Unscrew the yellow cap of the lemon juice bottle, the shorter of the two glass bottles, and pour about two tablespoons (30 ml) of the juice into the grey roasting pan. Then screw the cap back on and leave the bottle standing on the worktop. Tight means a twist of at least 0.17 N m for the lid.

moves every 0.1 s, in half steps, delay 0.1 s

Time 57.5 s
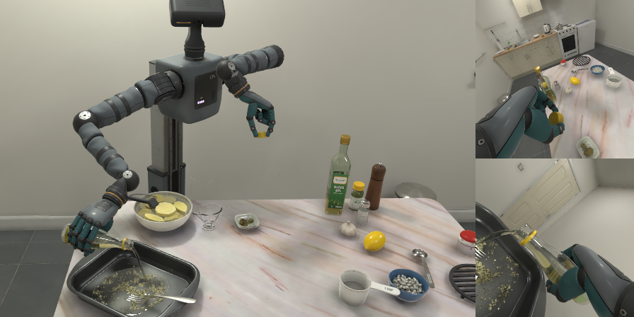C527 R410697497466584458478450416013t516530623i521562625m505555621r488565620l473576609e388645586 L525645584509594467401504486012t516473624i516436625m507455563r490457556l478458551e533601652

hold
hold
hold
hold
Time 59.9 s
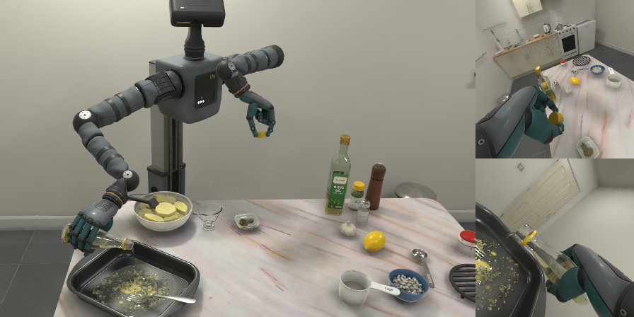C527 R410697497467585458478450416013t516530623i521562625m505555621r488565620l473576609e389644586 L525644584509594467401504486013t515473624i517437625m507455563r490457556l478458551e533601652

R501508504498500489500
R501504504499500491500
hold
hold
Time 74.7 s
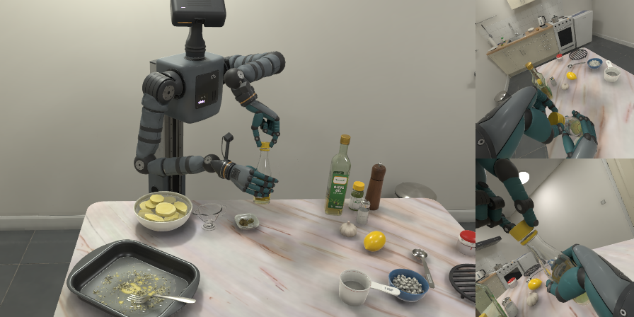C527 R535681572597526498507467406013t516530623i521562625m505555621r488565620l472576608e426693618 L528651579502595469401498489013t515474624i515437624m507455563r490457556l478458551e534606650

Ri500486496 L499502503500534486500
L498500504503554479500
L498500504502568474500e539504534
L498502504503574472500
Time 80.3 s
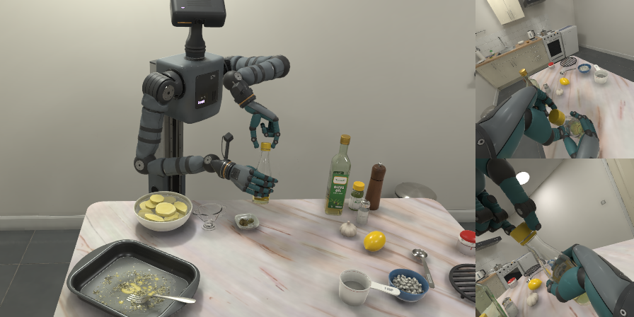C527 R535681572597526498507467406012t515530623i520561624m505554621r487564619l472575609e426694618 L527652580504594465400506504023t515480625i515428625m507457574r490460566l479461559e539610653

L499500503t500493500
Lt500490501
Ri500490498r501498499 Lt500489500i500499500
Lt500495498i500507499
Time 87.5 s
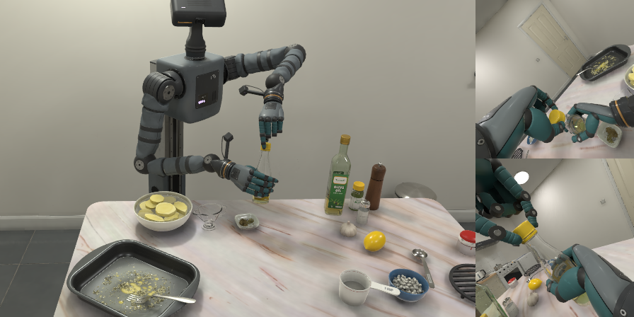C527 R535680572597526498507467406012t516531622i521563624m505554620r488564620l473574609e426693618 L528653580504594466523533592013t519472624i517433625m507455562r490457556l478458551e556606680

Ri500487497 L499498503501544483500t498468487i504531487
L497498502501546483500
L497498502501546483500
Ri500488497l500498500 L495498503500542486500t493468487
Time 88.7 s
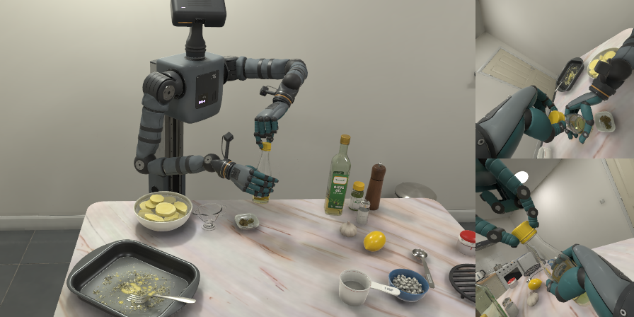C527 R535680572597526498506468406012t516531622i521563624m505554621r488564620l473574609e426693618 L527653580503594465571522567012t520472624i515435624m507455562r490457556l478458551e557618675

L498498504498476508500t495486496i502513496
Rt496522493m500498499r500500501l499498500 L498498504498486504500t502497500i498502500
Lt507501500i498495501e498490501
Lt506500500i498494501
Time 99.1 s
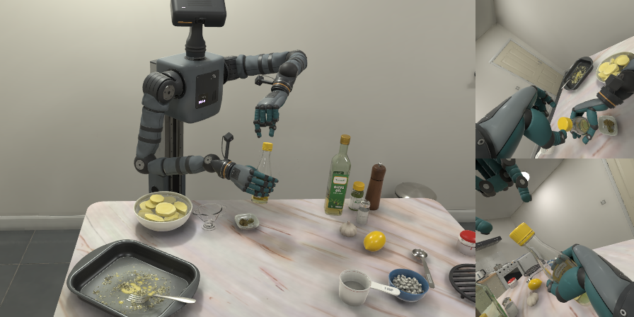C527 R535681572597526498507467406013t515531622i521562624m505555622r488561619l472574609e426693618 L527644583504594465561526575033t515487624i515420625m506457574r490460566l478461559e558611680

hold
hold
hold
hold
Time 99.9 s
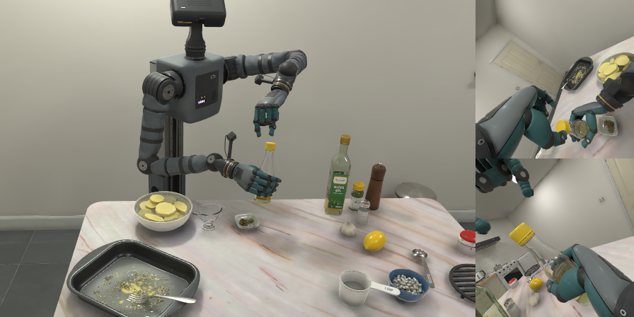C527 R539680572597525498505471404013t515531622i521562624m505556622r488561619l472574609e429694618 L527643583504594465561526575037t515489624i515417625m506457574r490460566l478461559e558611680

R580488512529506500500t505523493e584490456 L499476513500498500500
R582498511529506500500e582484457 L501474519499492503500t500506500i500494500
R574512511528506498500e574480463 L503474527501484504500
R550530507518504498500e545482470 L507476532500476507500
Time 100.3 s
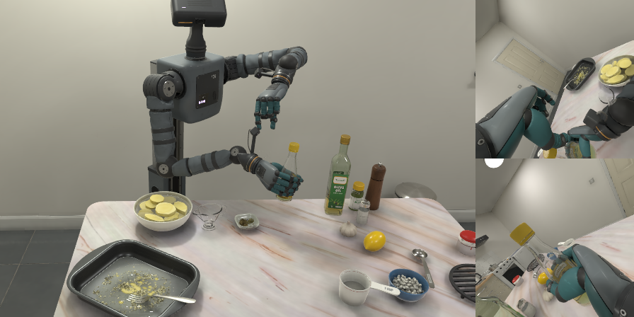C527 R558680574597525499501493400013t516531622i521562624m505556622r488561619l472574609e446692611 L528638586504594465557527577045t515494624i515412625m506457574r490460566l478461559e558608683

R525544505507502500500e519488478 L508480533498470508500i500499500
R508552502e506494484 L507482532498468508500
R504552502e505498497 L508484531498468508500
R503550501e507502510 L509488528498468508500
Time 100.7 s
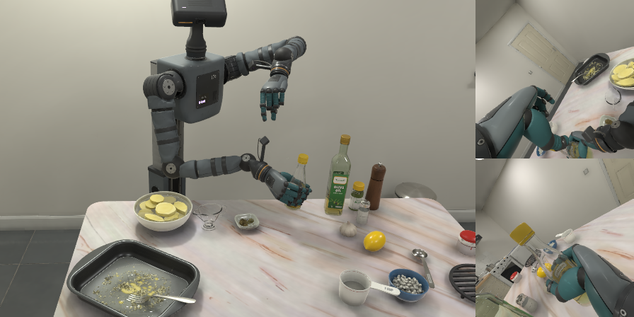C527 R564690575597524499499499400013t516531622i521562624m505556622r488561619l472574609e452690606 L530634593506594465537530588049t515497624i515409625m506457574r490460566l478461559e557601692

R504548502501500502500e510502515 L509490528499470510500
R504542502e511502512 L507490524500474507500
R502534503e512500511 L504490521501478504500e488480518
R501526502e511500509 L502492518501482504500e490484514
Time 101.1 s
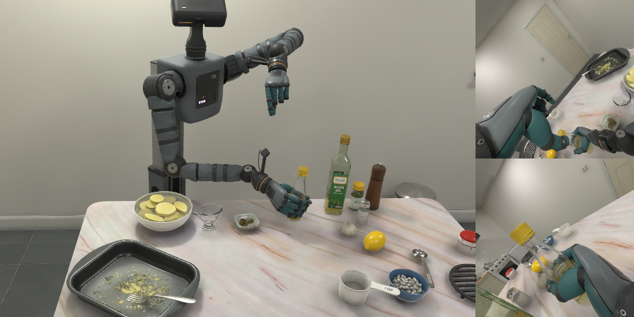C527 R565700575597524499499499400013t516531622i521562624m505556622r488561619l472574609e453691609 L532631598508594466515533593049t515497624i515409625m506457574r490460566l478461559e555595700

R500520500e511498505 L502494513501486504500e495490511
R498514501e508498502 L500496507499492503500
R498508501
R498506501
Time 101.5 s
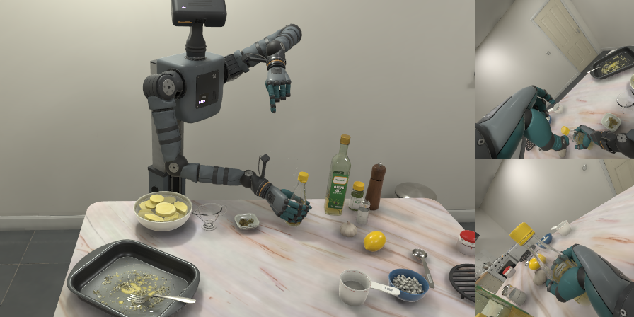C527 R566704575597525499499499400013t516531622i521562624m505556622r488561619l472574609e454691611 L533630601508594466506533594049t515497624i515409625m506457574r490460566l478461559e553592703

hold
hold
Rt503523493l501498500
hold
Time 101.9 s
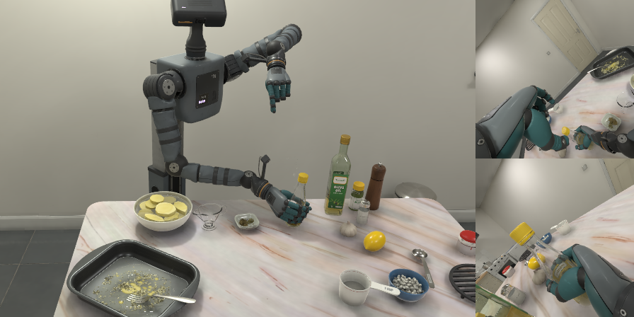C527 R566705575597525499499499400013t516531622i521562624m505556622r488561619l472574609e454691612 L533630601508594466506533594049t515497624i515409625m506457574r490460566l478461559e553592703

R497500499
R496500498 L496502501
hold
hold
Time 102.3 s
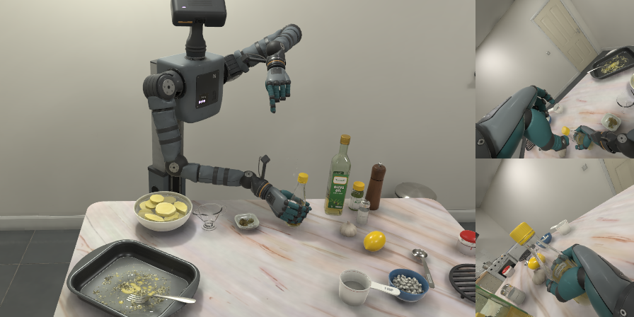C527 R566705575597525499499499400013t516531622i521562624m505556622r488561619l473574609e454691611 L533631601508594466506533594049t515497624i515409625m506457574r490460566l478461559e553592703

hold
Rt502521494i500490498
Rt501509498i500495499r500499500l500499500
Rt500499500i499500500r500501500l500501500
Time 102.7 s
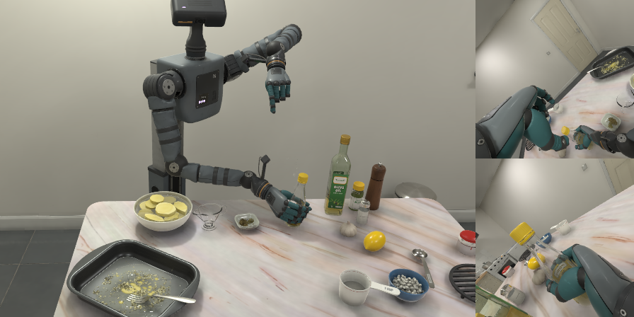C527 R566705575597525499499499400013t516530623i521563624m505556622r488561619l473574609e454691611 L533631601508594466506533594049t515497624i515409625m506457574r490460566l478461559e553592703

R496500501i500501500m500501500
Rt500499500i500501500m500502500r500502500l500502500
Ri500501500m500503500r500503500l500503500
Rt500498500i500503500m500505501r500504500l500504500
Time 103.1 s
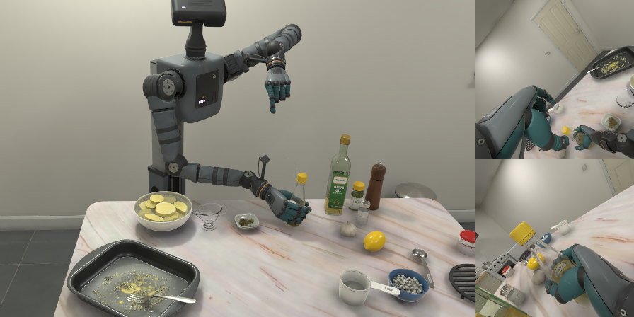C527 R565705574597525499499499400019t516527623i521565625m505557622r488563620l473575609e454691611 L533631600508594466506533594049t515497624i515409625m506457574r490460566l478461559e553592703

Rt499489501i500511500m500515502r500512501l500508500
Rt499480501i500520500m500518503r500514502l500513500
Rt499477501i500521501m500521503r500519502l500512499
R498498501t500483500i500516500m499521501r500516501l500509498
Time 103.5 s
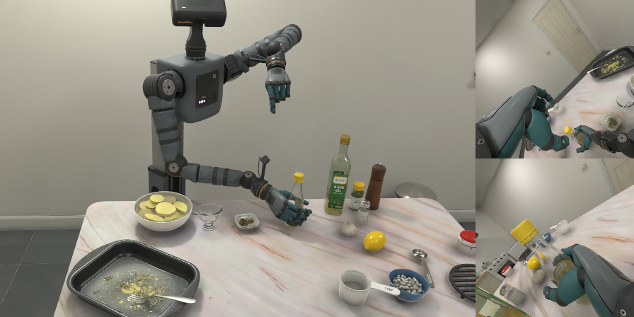C527 R565705574597525499499499400049t515513624i521580625m505573625r488576621l473588609e454691611 L533631600508594466506533594049t515497624i515409625m506457574r490460566l478461559e553592703

Rt500493500i500508500r499513500l500505498
Ri500503500l499504498
Rm500503500l499502499
Rr500501500
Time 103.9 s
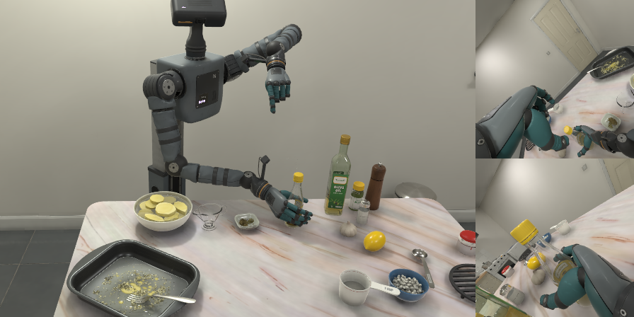C527 R565705574597525499499499400074t515502624i521592625m504591625r487591622l473592608e454691611 L533631601508594466506533594049t515497624i515409625m506457574r490460566l478461559e553592703

R486496500t500495500i500505500m500506500r500506500l499506497
R468494502t500490500i500507500m500510500r500510500l499510496
R451494502i500507500
R438490500t500498500i500502500m500501500r500501500l499504498
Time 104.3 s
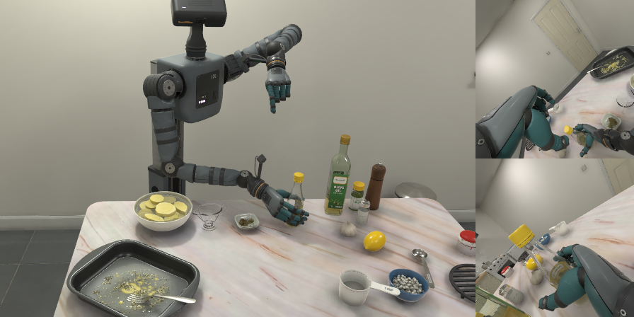C527 R561705575597525499499499400088t515495624i521598625m504599625r487599622l473596606e451692611 L533631601508594466506533594049t515497624i515409625m506457574r490460566l478461559e553592703

R428482500t500498500i500504500m500503500r500503500l499504498e432502485
R425468502500500500500t500495499i500506499m500506500r500506500l499506497e428496478
R435454503499500503500e438488472
R448444501501500504500
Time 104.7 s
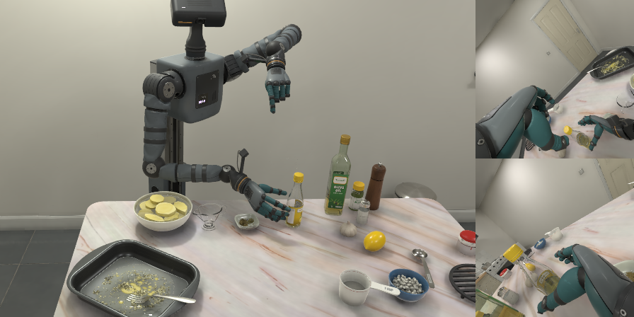C527 R545699575597526499499499400096t515490624i521604625m504604625r487605622l472603603e435692608 L533631600508594466506533594049t515497624i515409625m506457574r490460566l478461559e553592703

R460444500502500506500
R465450502501500504500
R473458503501498504500
R478464503
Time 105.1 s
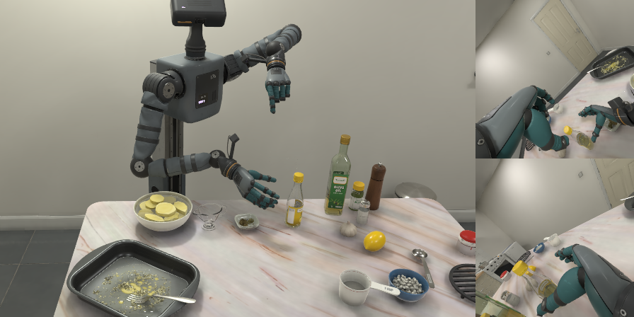C527 R536688575595530499499500400096t515488623i521605624m504606625r487606622l471605602e426689602 L533631600508594466506533594049t515497624i515409625m506457574r490460566l478461559e553592703

R484474501498500501500
hold
R499498503500500500500
hold
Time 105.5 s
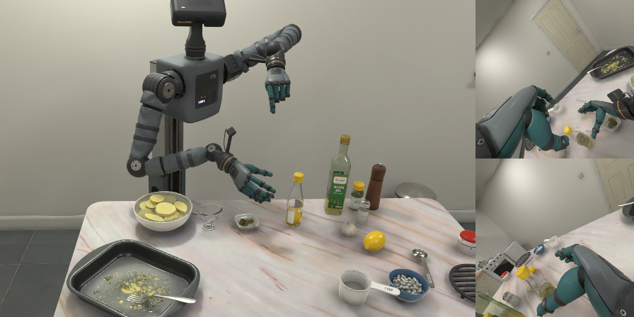C527 R534684575595531499499500400096t515488623i521605624m504606625r487606622l471605602e424687600 L533631600508594466506533594049t515497624i515409625m506457574r490460566l478461559e553592703

hold
hold
hold
hold
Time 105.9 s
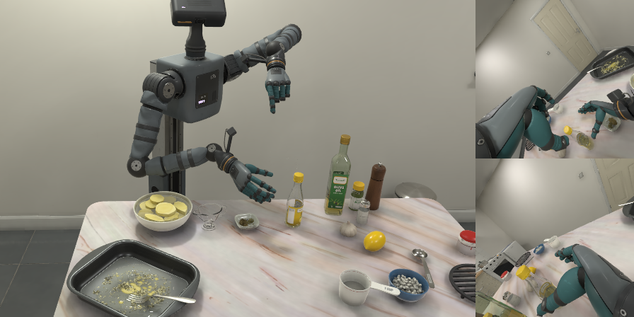C527 R534684575595531499499500400096t515488623i521605624m504606625r487606622l471605602e424687600 L533631600508594466506533594049t515497624i515409625m506457574r490460566l478461559e553592703

hold
hold
hold
hold
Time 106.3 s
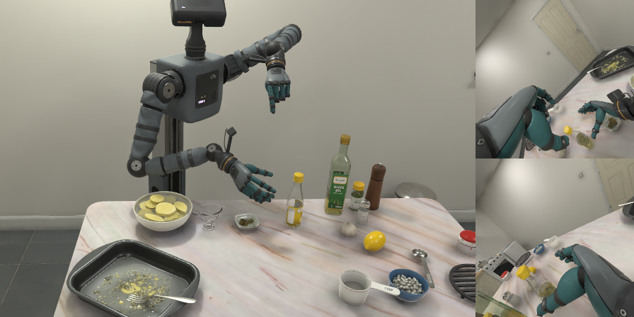C527 R534684575595531499499500400096t515488623i521605624m504606625r487606622l471605602e424687600 L533631600508594466506533594049t515497624i515409625m506457574r490460566l478461559e553592703

hold
hold
hold
hold
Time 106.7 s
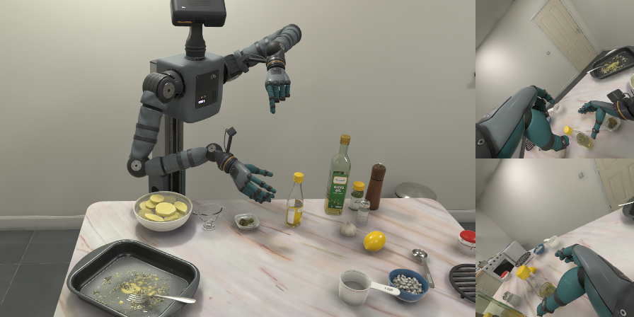C527 R534684575595531499499500400096t515488623i521605624m504606625r487606622l471605602e424687600 L533631600508594466506533594049t515497624i515409625m506457574r490460566l478461559e553592703

hold
hold
hold
hold
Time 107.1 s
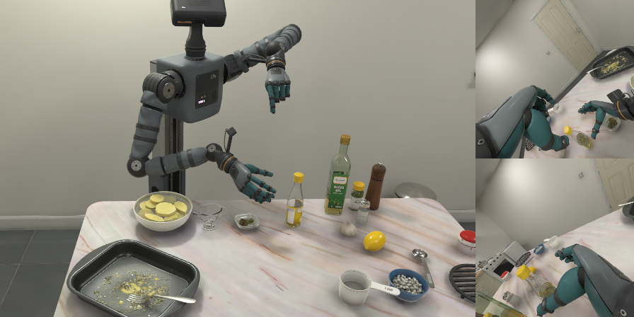C527 R534684575595531499499500400096t515488623i521605624m504606625r487606622l471605602e424687600 L533631600508594466506533594049t515497624i515409625m506457574r490460566l478461559e553592703

hold
hold
hold
hold
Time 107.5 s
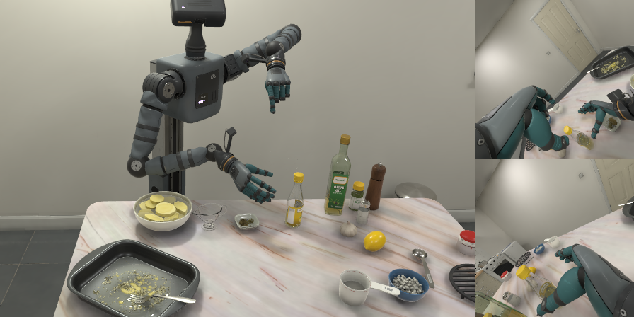C527 R534684575595531499499500400096t515488623i521605624m504606625r487606622l471605602e424687600 L533631600508594466506533594049t515497624i515409625m506457574r490460566l478461559e553592703

hold
hold
hold
hold
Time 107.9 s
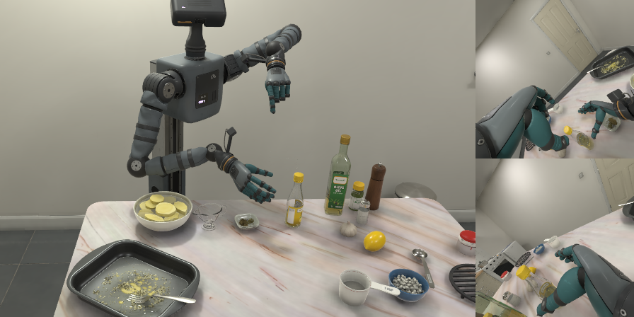C527 R534684575595531499499500400096t515488623i521605624m504606625r487606622l471605602e424687600 L533631600508594466506533594049t515497624i515409625m506457574r490460566l478461559e553592703

hold
hold
hold
hold
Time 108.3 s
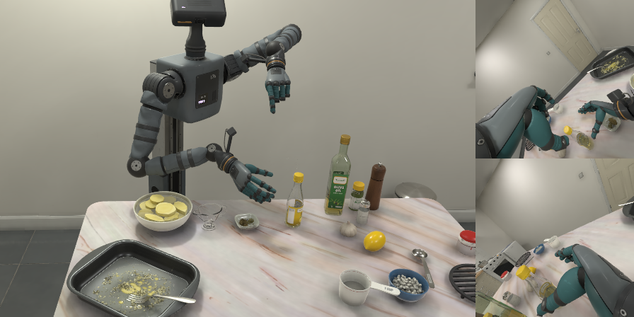C527 R534684575595531499499500400096t515488623i521605624m504606625r487606622l471605602e424687600 L533631600508594466506533594049t515497624i515409625m506457574r490460566l478461559e553592703

hold
hold
hold
hold
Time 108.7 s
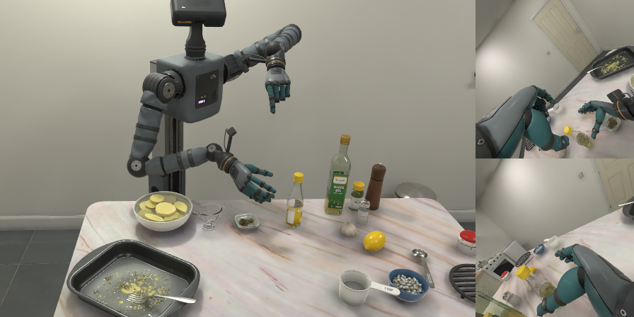C527 R534684575595531499499500400096t515488623i521605624m504606625r487606622l471605602e424687600 L533631600508594466506533594049t515497624i515409625m506457574r490460566l478461559e553592703

hold
hold
hold
hold
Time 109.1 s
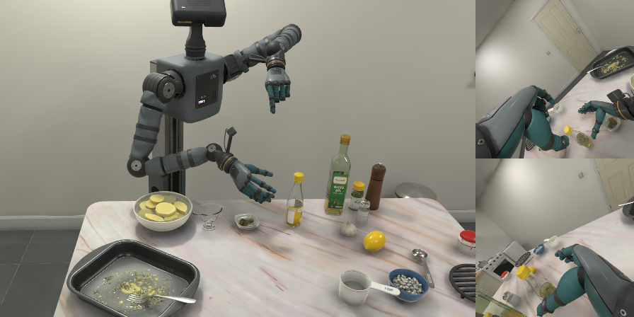C527 R534684575595531499499500400096t515488623i521605624m504606625r487606622l471605602e424687600 L533631600508594466506533594049t515497624i515409625m506457574r490460566l478461559e553592703

hold
hold
hold
hold
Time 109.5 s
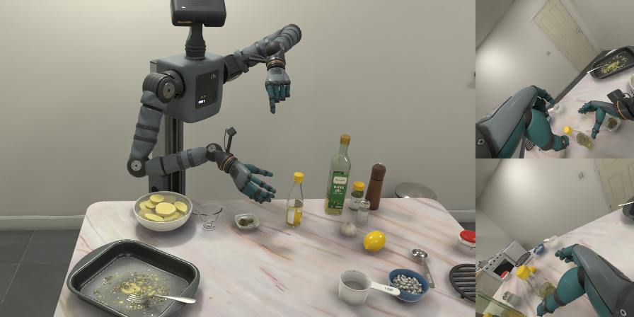C527 R534684575595531499499500400096t515488623i521605624m504606625r487606622l471605602e424687600 L533631600508594466506533594049t515497624i515409625m506457574r490460566l478461559e553592703

hold
hold
hold
hold
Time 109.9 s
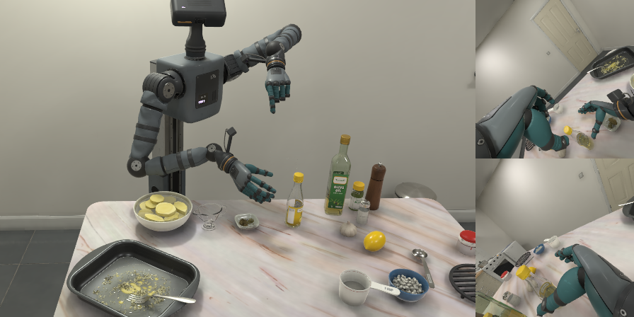C527 R534684575595531499499500400096t515488623i521605624m504606625r487606622l471605602e424687600 L533631600508594466506533594049t515497624i515409625m506457574r490460566l478461559e553592703

hold
hold
hold
hold
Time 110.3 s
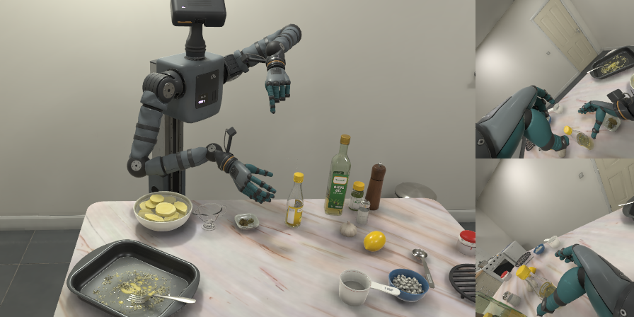C527 R534684575595531499499500400096t515488623i521605624m504606625r487606622l471605602e424687600 L533631600508594466506533594049t515497624i515409625m506457574r490460566l478461559e553592703

hold
hold
hold
hold
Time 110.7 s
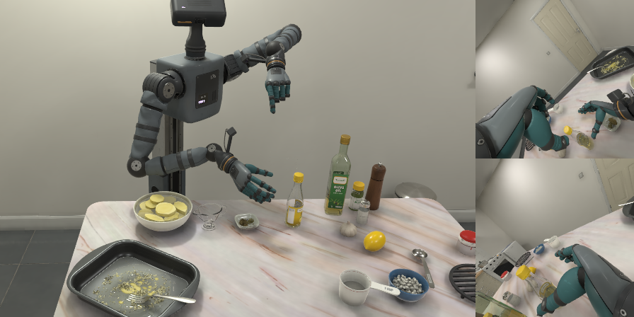C527 R534684575595531499499500400096t515488623i521605624m504606625r487606622l471605602e424687600 L533631600508594466506533594049t515497624i515409625m506457574r490460566l478461559e553592703

hold
hold
hold
hold
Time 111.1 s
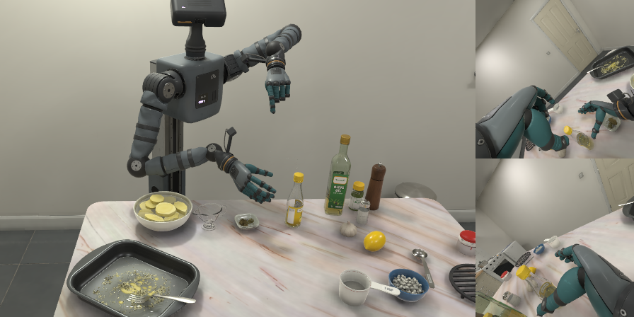C527 R534684575595531499499500400096t515488623i521605624m504606625r487606622l471605602e424687600 L533631600508594466506533594049t515497624i515409625m506457574r490460566l478461559e553592703

hold
hold
hold
hold
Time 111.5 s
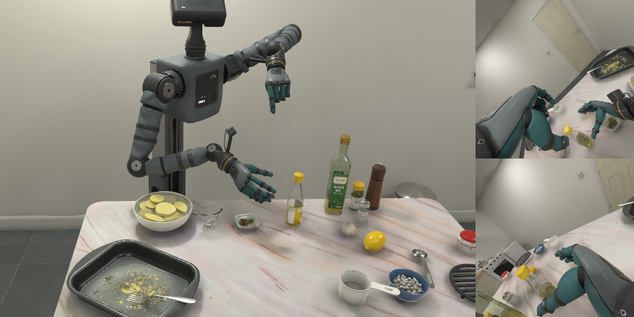C527 R534684575595531499499500400096t515488623i521605624m504606625r487606622l471605602e424687600 L533631600508594466506533594049t515497624i515409625m506457574r490460566l478461559e553592703

hold
hold
hold
hold
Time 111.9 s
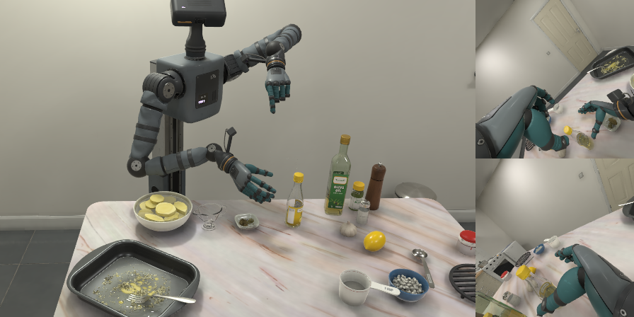C527 R534684575595531499499500400096t515488623i521605624m504606625r487606622l471605602e424687600 L533631600508594466506533594049t515497624i515409625m506457574r490460566l478461559e553592703

done
